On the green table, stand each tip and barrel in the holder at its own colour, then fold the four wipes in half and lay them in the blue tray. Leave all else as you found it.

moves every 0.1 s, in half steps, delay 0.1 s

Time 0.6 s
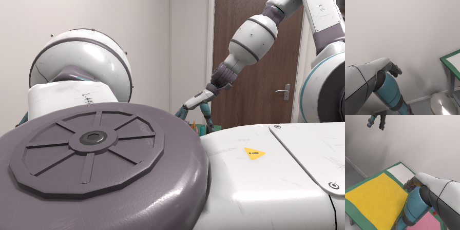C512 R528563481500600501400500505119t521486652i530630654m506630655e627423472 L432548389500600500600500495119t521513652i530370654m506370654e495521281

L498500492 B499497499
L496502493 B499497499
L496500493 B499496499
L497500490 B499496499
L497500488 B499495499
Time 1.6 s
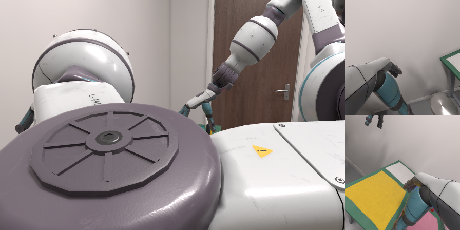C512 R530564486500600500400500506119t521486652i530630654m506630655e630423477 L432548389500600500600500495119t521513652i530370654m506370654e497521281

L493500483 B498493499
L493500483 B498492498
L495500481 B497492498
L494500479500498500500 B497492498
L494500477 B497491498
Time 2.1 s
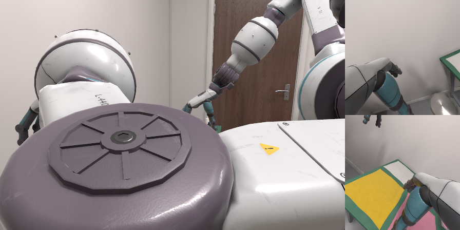C512 R532563490500600500400500506119t521486652i530630654m506630655e632423481 L432548389500600500600500494119t521513652i530370654m506370654e498521282

L491500475 B497491498
L492500477 B497491498
L491500475 B497490498
L491500474 B497489498
L491500474500498500500 B497489498
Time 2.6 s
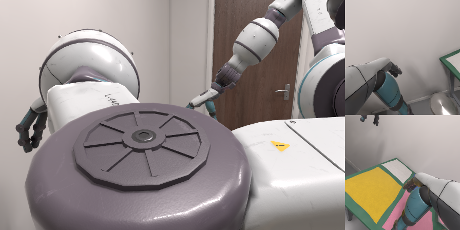C512 R536563496500600500400500507119t521486652i530630654m506630655e635423485 L432548389500600500600500494119t521513652i530370654m506370654e501521283

L491500474 B497489498
L490500472 B496489498
L490500470 B496489498
L491498467500498500500 B496488497
L491498467 B496488497
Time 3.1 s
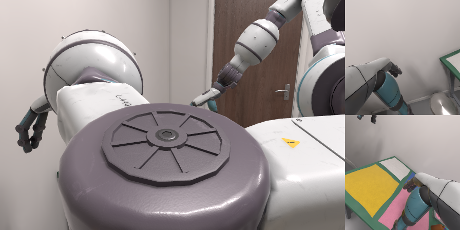C512 R539563503500600500400500508119t521486652i530630654m506630655e638423491 L432548389500600500600500494119t521513652i530370654m506370654e504522284

L490500470 B496488497
L489500468 B496487497
L489500466e505508482 B496486497
L489500468500498500500 B496486498
L489502466 B496487497
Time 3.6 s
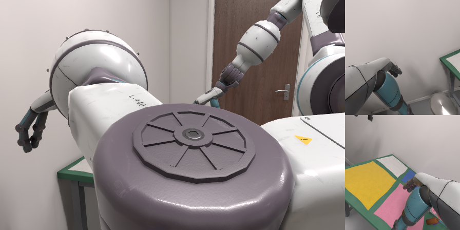C512 R543563510500600500400500509119t521486652i530630654m506630655e642423498 L432548389500600500600500494119t521513652i530370654m506370654e507523286

L488500464 B496486497
L488500462 B495486497
L488500462500498500500 B495486497
L490500463 B495485497
L490500463 B496485497
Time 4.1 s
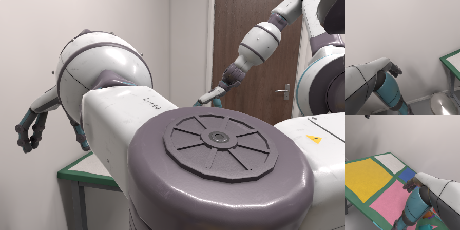C512 R548563519500600500401500510119t521486652i530630654m506630655e647423506 L432548389500600500600500495119t521513652i530370654m506370654e512523288

L488500462 B495485497
L485500461500498500500 B495485497
L486500458 B495484497
L486500458500498500500 B495484497
L487500460 B495484496
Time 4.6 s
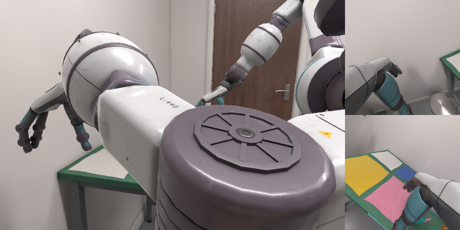C512 R553563528500600500401500511119t521486652i530630654m506630655e652423514 L432548389500600500600500495119t521513652i530370654m506370654e517523291

L487500460 B495484496
L486500458500498500500 B495484497
L486500458 B495484497
L486500456500498500500 B495483496
L486500458 B495483496
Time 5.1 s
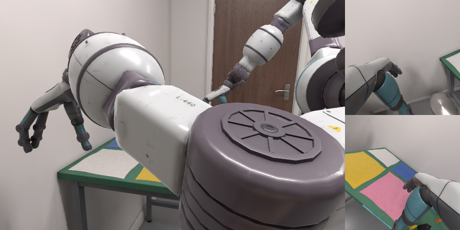C512 R559563538500600500401500512119t521486652i530630654m506630655e657423522 L432548389500600500600500495119t521513652i530370654m506370654e522523295

L487500460 B495483497
L486500458500498500500 B494483497
L486500456 B494483496
L486500456 B495483496
L486498456500498500500 B495483497
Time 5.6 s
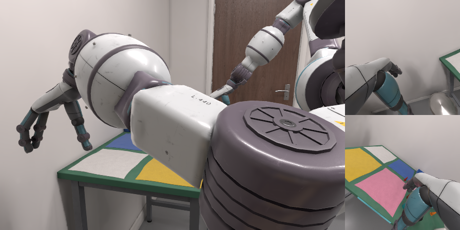C512 R565563548500600500401500514119t521486652i530630654m506630655e663423531 L432548389501600500600499495119t521513652i530370654m506370654e527524300

L484500457 B494483497
L484500457500498500500 B494483496
L488500456 B495483496
L488500456 B495483496
L484500457500498500500 B495483497
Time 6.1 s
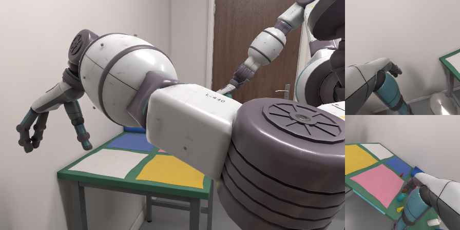C512 R571563558500600500401500515119t521486652i530630654m506630655e669423540 L432548389501600500600499494119t521513652i530370654m506370654e533524305

L484500457 B494483497
L486500456 B494483496
L488500456501498502500 B495483496
L486498456 B495483496
L484502457500498500500 B495483497
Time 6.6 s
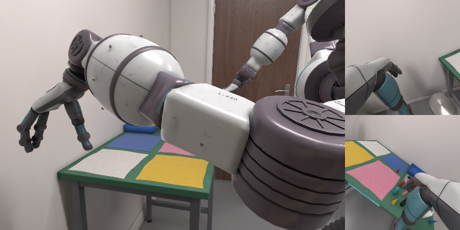C512 R577563568500600500401500517119t521486652i530630654m506630655e675423548 L432548390500600501600500494119t521513652i530370654m506370654e539524310

L486502458 B495483497
L486500458498498501500 B495483497
L486500456 B494484496
L486500458500498500500 B494484496
L488500458 B495484496
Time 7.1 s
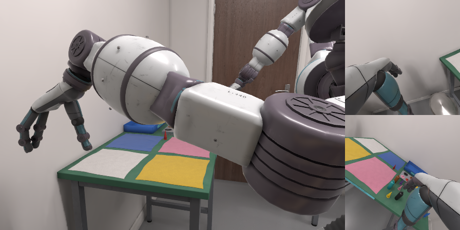C512 R583564578500600500402500518119t521486652i530630654m506630655e681423557 L432548389500600500600500495119t521513652i530370654m506370654e544523317

L486500458 B495483497
L485500459500498500500 B495484497
L487500460 B495484497
L487500460 B495484496
L487500460 B495484497
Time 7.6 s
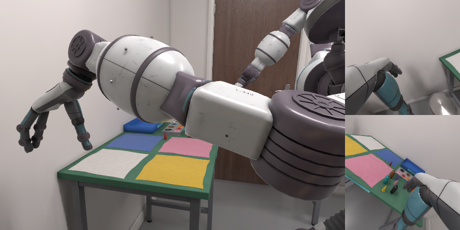C512 R590564587500600500402500519119t521486652i530630654m506630655e687423565 L432548390501600500600499495119t521513652i530370654m506370654e549523323

L488500462500498500500 B495485497
L487500460 B495485497
L488500462 B495485497
L488500462 B495485497
L490500463501498502500 B496485497
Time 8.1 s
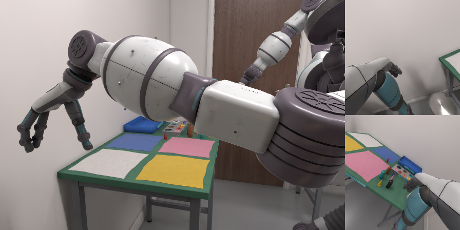C512 R596563596500600500402500520119t521486652i530630654m506630655e693423572 L432548390501600500600499494119t521513652i530370654m506370654e553523330

L490500463 B496486497
L488500464498498501500 B496486497
L487502466 B495486497
L489500466500498500500 B495487497
L491500465 B496487497
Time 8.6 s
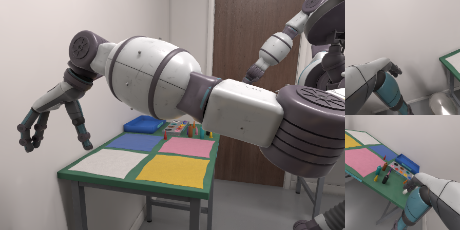C512 R601563604500600500402500521119t521486652i530630654m506630655e698423579 L432548390500600500600500494119t521513652i530370654m506370654e557523337

L491498465 B496487497
L487502468 B496487497
L488500470 B496488498
L490500470500498500500 B496488498
L492498469 B496488498
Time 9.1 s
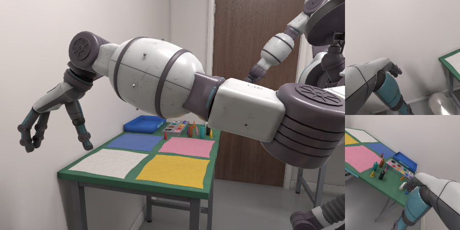C512 R606563611500600500403500522119t521486652i530630654m506630655e703423585 L432548390500600500600500494119t521513652i530370654m506370654e560523344

L492500471 B497489497
L490500472 B497489497
L490502472 B497489498
L491500474500498500500 B497490498
L493498475 B497490498
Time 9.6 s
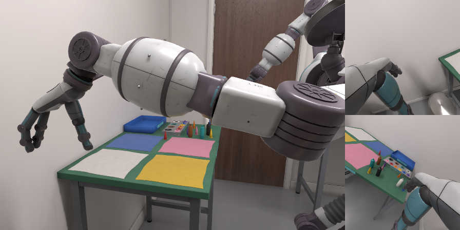C512 R611563617500600500403500523119t521486652i530630654m506630655e707423591 L432548390501600500600499494119t521513652i530370654m506370654e562522350

L494500477 B497491498
L494500477 B497491498
L492500477 B497491498
L492500479498498501500 B497491498
L493500481 B497492499
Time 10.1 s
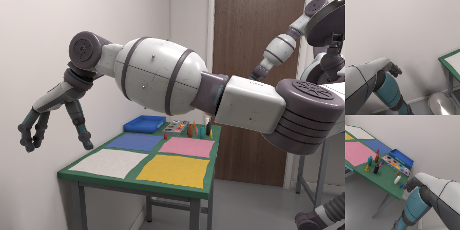C512 R615563623500600500403500524119t521486652i530630654m506630655e711423595 L432548390501600501600499494119t521513652i530370654m506370654e564521356

L493500481 B498493499
L495502481 B498493498
L493502483 B498493498
L493502483 B498494499
L496498485 B498494499
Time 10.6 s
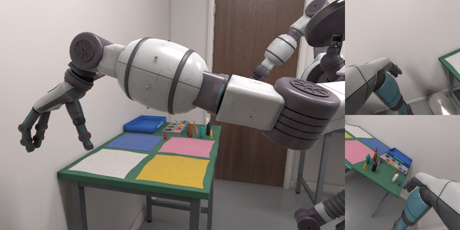C512 R618563626500600500403500525119t521486652i530630654m506630655e714423599 L432548390500600500600500494119t521513652i530370654m506370654e566521361

L496500486 B498495499
L496500486500498500500 B498495499
L497500488 B499495499
L497502490 B499496499
L496500493 B499497499
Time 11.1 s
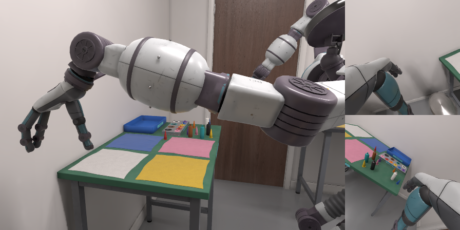C512 R620563629500600500403500525119t521486652i530630654m506630655e716423601 L433548390500600500600500495119t521513652i530370654m506370654e567520364

L496500493 B499497499
L497500490 B499497499
L498500492 B499497500
L499500496
B500499500
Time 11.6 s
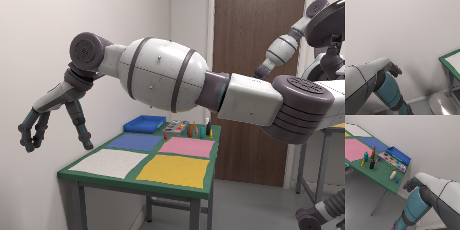C512 R622563631500600500403500525119t521486652i530630654m506630655e717423603 L433548390500600500600500495119t521513652i530370654m506370654e567520367

L499502498
L499502496
hold
hold
hold
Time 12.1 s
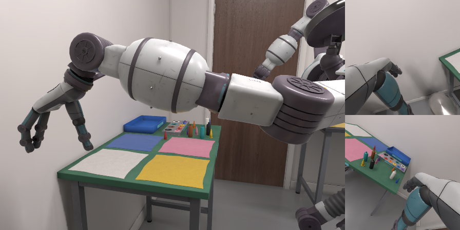C512 R622563632500600500403500525119t521486652i530630654m506630655e717423603 L432548390500600500600500495119t521513652i530370654m506370654e567520367

hold
R499500502
R495500505501502502500
R492500510503502503500
R490498517504504505500
R487498522504504507500
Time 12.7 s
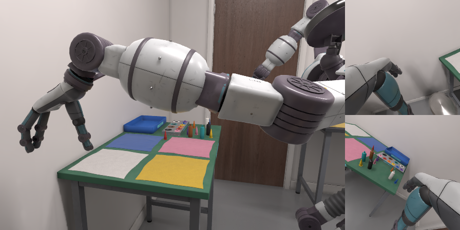C512 R621563633498600502404498526119t521486652i530630654m506630655e718424604 L432548390500600500600500495119t521513652i530370654m506370654e567520367

R486498525504506507500
R482498526505506509500
R479498529506506509500e539546537
R480500532506508509500
R478500535506510509500
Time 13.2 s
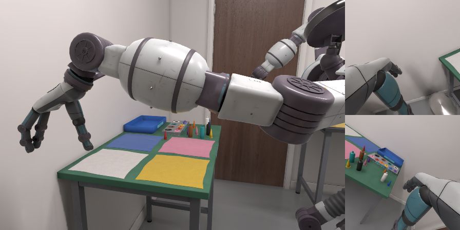C512 R616563641491599506406490531119t521486652i530630654m506630655e726433612 L432548390500600500600500495119t521513652i530370654m506370654e567520367

R477500535506510509500e539562543
R474502532505510509500e540572547
R472504533505510509500e536578548
R472504533504510507500e530582548
R471506529504512505500e526586549
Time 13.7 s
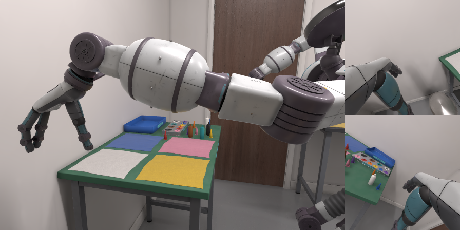C512 R609563649485598511410482539119t521486652i530630654m506630655e735449623 L433548390500600500600500495119t521513652i530370654m506370654e567520367

R467506524503512503500e518590549
R466508520501510502500e511594547
R464510514501508502500e506594544
R463510510500506500500e497594542
R462508504498506499500e488592541
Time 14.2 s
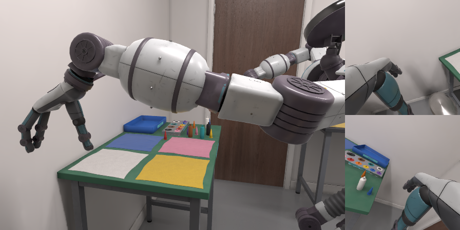C512 R599566656483598513415479548119t521486652i530630654m506630655e738473636 L433548390500600500600500495119t521513652i530370654m506370654e567520367

R460508498498506499500e483592538
R458508491497504497500e474586534
R456508485496500495500e463580531
R458504482496498493500e460576528
R459502478494498493500e457572524
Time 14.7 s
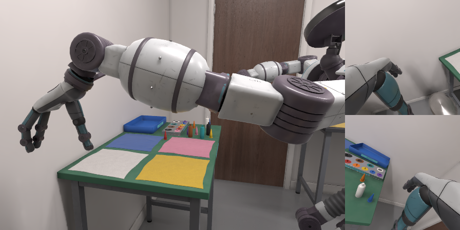C512 R588568654487599510416484551119t521486652i530630654m506630655e732496645 L432548390500600500600500495119t521513652i530370654m506370654e567520367

R460500474494498493500e458568522
R461498471496496495500e451562518
R462496469496494493500
R464496468496494493500
R467492470496494493500
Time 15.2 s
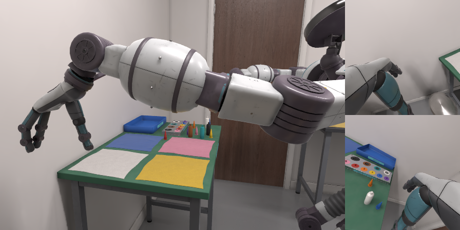C512 R578567646493600504413492549119t521486652i530630654m506630655e720514651 L433548390500600500600500495119t521513652i530370654m506370654e567520367

R473492470496492495500
R476492471496492495500
R479492475496494495500
R482492478497494497500
R487494483499496496500e476508502
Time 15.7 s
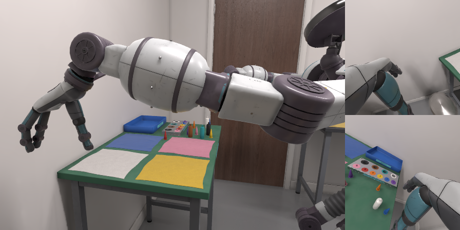C512 R572566639498600501410498544119t521486652i530630654m506630655e709524653 L433548390500600500600500495119t521513652i530370654m506370654e567520367

R490496486499496496500e480506501
R494496491
R499500496
hold
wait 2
R500502500t500503501i500497501m500497500
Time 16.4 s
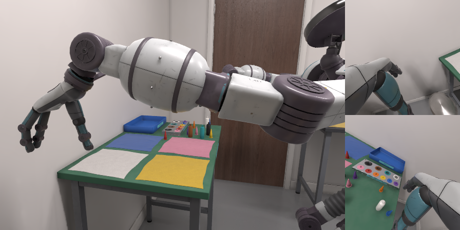C512 R569564636500600500409500541119t521486652i530630654m506630655e705526653 L433548390500600500600500495119t521513652i530370654m506370654e567520367

R500504500t500506501i500493501m500493500
R500506500t500510501i500490501m500490500
R500508500t500511501i500490500m500489500
R500510500t500511500i500491500m500489500
R500510500t500510500i500490500m500489500
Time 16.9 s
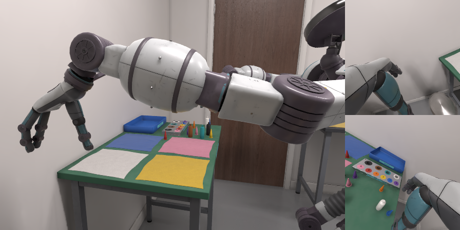C512 R569566636500600500409500541099t522498654i530617655m506618654e705526653 L433548390500600500600500495119t521513652i530370654m506370654e567520367

R500512500t500510500i500490500m500489500
R500512500t500510500i500490500m500489500
R500512500t500511500i500490500m500489500
R500510500t500510500i500489500m500489500
R500510500t500509500i500489500m500489500
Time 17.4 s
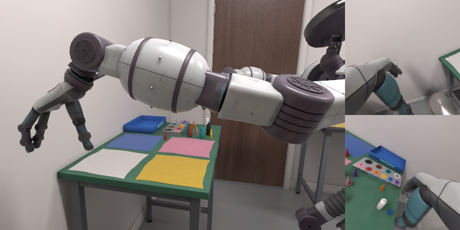C512 R569569636500600500409500541070t522512654i530603655m506603654e705526653 L433548390500600500600500495119t521513652i530370654m506370654e567520367

R500512500t500509500i500489500m500489500
R500512500t500509500i500489500m500489500
R500512500t500509500i500494500m500495500
R500510500t500509500i500494500m500495500
R500512500t500505499i500494499m500497499
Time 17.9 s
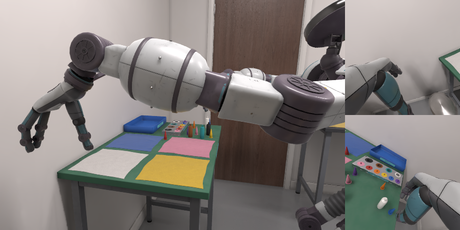C512 R569572636500600500409500541039t522528654i530586655m506587655e706526653 L433548390500600500600500495119t521513652i530370654m506370654e567520367

R500512500t500500499i500498500m500499500
R500512500t500501500m500499500
R500510500t500507499i500497499m500498500
R500510500t500500501i500501500m500499500
R498510501t499500500i500500499
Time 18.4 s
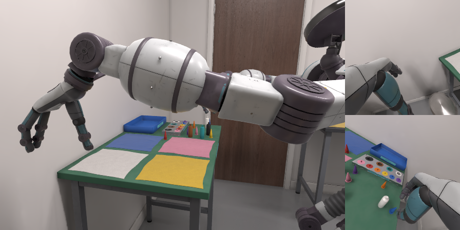C512 R569575636500600500409500541028t522534653i530582654m506583654e706527653 L432548390500600500600500495119t521513652i530370654m506370654e567520367

R498510501t500498500i500502500
R500512500i500501500
R500512500
R500510500
R500508500
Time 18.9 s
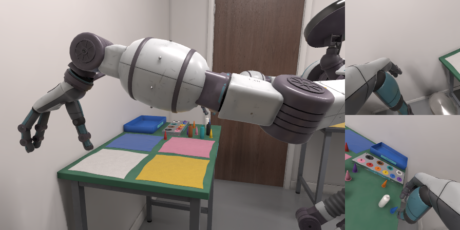C512 R569578636500600500409500541031t521532653i530584654m506583654e706527653 L433548390500600500600500495119t521513652i530370654m506370654e567520367

R500508500
hold
R500502500
hold
hold
R500506500
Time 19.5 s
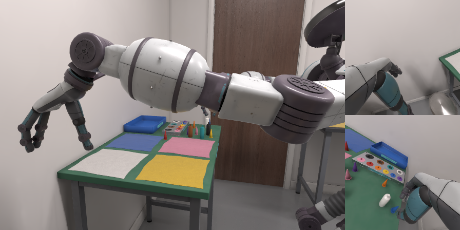C512 R569579636500600500409500541031t521532653i530584654m506583654e706528653 L433548390500600500600500495119t521513652i530370654m506370654e567520367

R499514498
R499522498
R499528498
R501530498
R501528498
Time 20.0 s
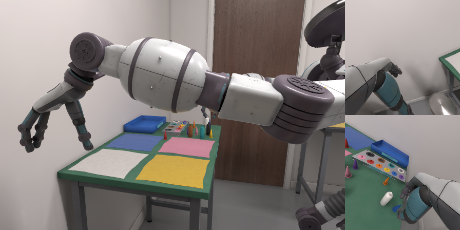C512 R569585635500600500409500541031t521532653i530584654m506583654e706528653 L432548390500600500600500495119t521513652i530370654m506370654e567520367

R500524500501502502500
R500522500
R500522500500500500500
R500520500
R500520500
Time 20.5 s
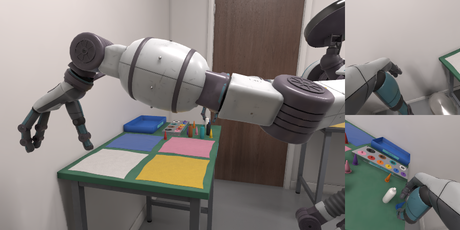C512 R569590635500600500409500542031t521532653i530584654m506583654e706530652 L433548390500600500600500495119t521513652i530370654m506370654e567520367

R500520500
R500520500
R500516500
R500510500
hold
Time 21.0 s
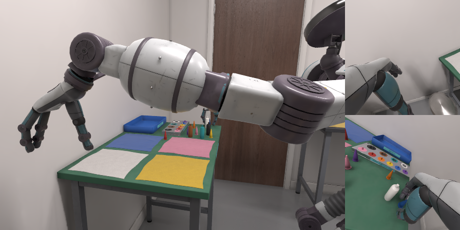C512 R569596635500600500409500541031t521532653i530584654m506583654e706531652 L432548390500600500600500495119t521513652i530370654m506370654e567520367

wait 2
Rt500502500i500498500m500497500
Rt500504500i500496500m500496500
Rm500495500
Rt500503500i500496500m500495500
Rt500503500i500496500m500495500
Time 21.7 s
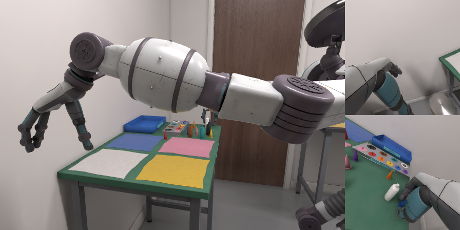C512 R569596635500600500409500541023t522536653i530580654m506579654e706531652 L432548390500600500600500495119t521513652i530370654m506370654e567520367

Ri500496500m500495500
Rt500503500i500496500m500495500
Rt500503500i500496500m500495500
Rt500503500i500496500m500495500
Rt499503500i500496500m500495500
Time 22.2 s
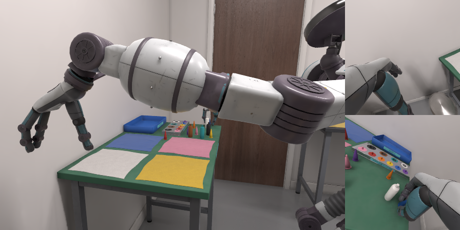C512 R569596635500600500409500541013t522539653i530575654m506572654e706531652 L433548390500600500600500495119t521513652i530370654m506370654e567520367

Rt499503500i500496500m500495500
Rt500499500i500495500m500499500
Rt500501500i500499500
Rt500505499i500499499m500498499
hold
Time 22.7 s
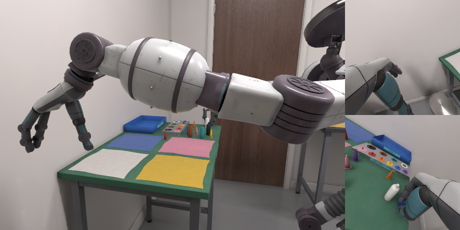C512 R569596635500600500409500541009t522540653i530570655m506568655e706531652 L433548390500600500600500495119t521513652i530370654m506370654e567520367

hold
Ri500498499
Ri500497499m500497499
hold
Rt500505499
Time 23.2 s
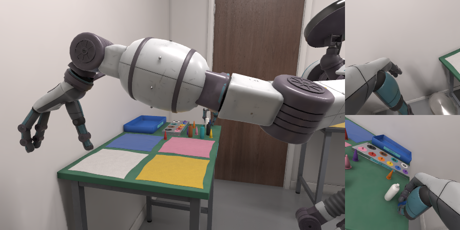C512 R569596635500600500409500541007t522542653i530571654m506568655e706531652 L433548390500600500600500495119t521513652i530370654m506370654e567520367

hold
R500496500
R500488500
R500478500
R500468500
R500460500
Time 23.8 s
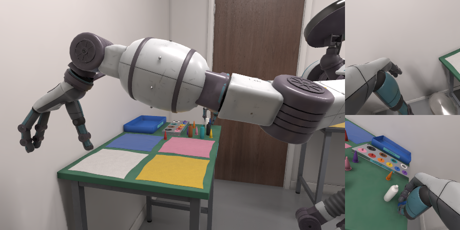C512 R569593635500600500409500541007t522542653i530570654m506568655e706530652 L432548390500600500600500495119t521513652i530370654m506370654e567520367

R500456500
R500454500
R500456500
R498456499
R498454499
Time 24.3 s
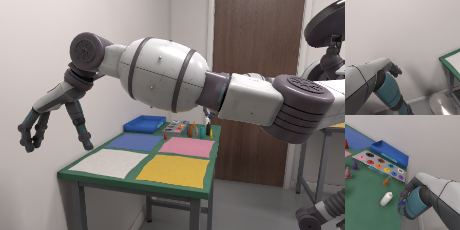C512 R569582635500600500409500542007t522542653i530570654m506568655e706528653 L433548390500600500600500495119t521513652i530370654m506370654e567520367

R485458500e480500501
R465466499
R443480497
R428494495
R420500495
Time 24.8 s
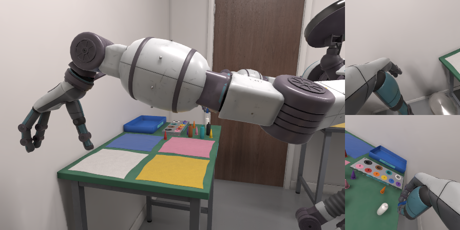C512 R564572635499600500409500542007t522542653i530570654m506568655e698532653 L433548390500600500600500495119t521513652i530370654m506370654e567520367

R420500495
R422500496
R422498496t500506498
R422500496i500497499m500497498e422520482
R422502494t500507498
